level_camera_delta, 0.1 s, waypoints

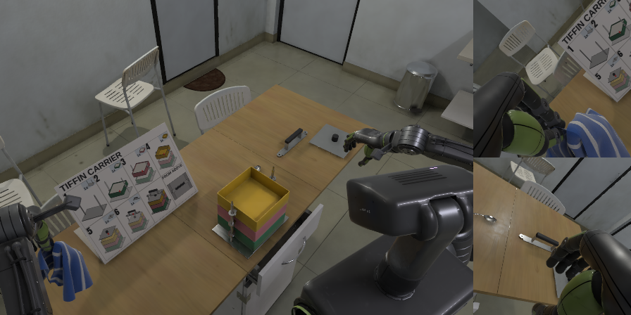R 394 790 834, -10 98 19, -52 -22 83, 48, tips 15 15 124, 21 78 125, 4 79 125, -13 79 122, -28 81 109. L -409 683 433, 1 100 0, 55 -1 -83, 0, tips 13 -37 125, 21 -48 125, 4 -50 124, -13 -47 122, -28 -49 109. Base. Camera 1058, 1 69 72, 100 -1 0

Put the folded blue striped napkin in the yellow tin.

R501501501500500500501t500499500i500501500m500500500r500500500l500500500 L501499501500501500500t504481493i499509496m500502499r500499500l500500500 B510455508
